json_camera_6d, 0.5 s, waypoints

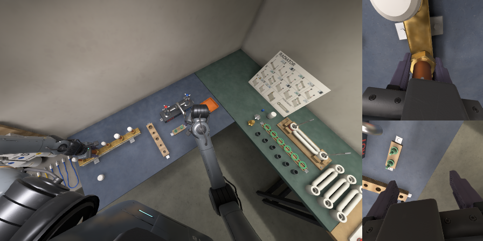R 82 39 751, 0 36 93, 93 35 -14, 94. L -582 217 848, 0 36 93, -24 -91 35, 40. Base. Head 22 69. Camera 945, 0 -36 -93
{"right": {"position": [0.082, 0.039, 0.751], "rotation": [0.374, -0.864, 0.337, 0.928, 0.348, -0.136], "gripper": 0.094}, "left": {"position": [-0.582, 0.217, 0.848], "rotation": [-0.972, 0.221, -0.084, -0.237, -0.905, 0.353], "gripper": 0.040}, "base": [0.000, 0.000, 0.000], "head": [0.382, 1.199]}

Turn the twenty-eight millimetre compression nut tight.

{"right": {"position": [0.082, 0.039, 0.751], "rotation": [0.374, -0.864, 0.337, 0.928, 0.348, -0.136], "gripper": 0.094}, "left": {"position": [-0.582, 0.217, 0.848], "rotation": [-0.947, 0.300, -0.115, -0.321, -0.883, 0.343], "gripper": 0.052}, "base": [0.000, 0.000, 0.000], "head": [0.384, 1.199]}
